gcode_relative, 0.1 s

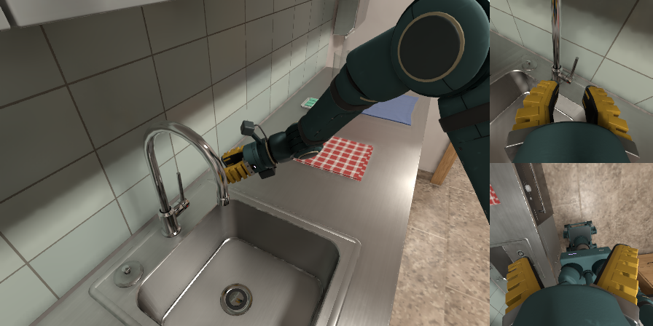R 461 58 1370, 0 0 -100, 0 -100 0, 87. L 231 746 1103, -38 81 -45, 90 43 0, 38. Camera -179 431 1509, 67 43 -61, 52 -85 -2

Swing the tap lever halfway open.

T2 G91 G1 X-6.1 Y20.3 Z-7.7 A-0.8 B0.1 C0.0 S36.2
